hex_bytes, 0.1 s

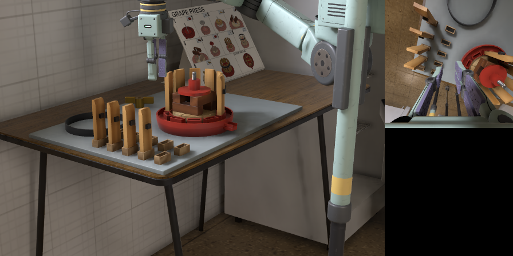R -98 354 1590, 0 100 0, 28 0 96, 28. Camera 554, 0 30 95, 100 1 0

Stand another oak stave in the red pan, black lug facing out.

81C72782E7F88035CFC45
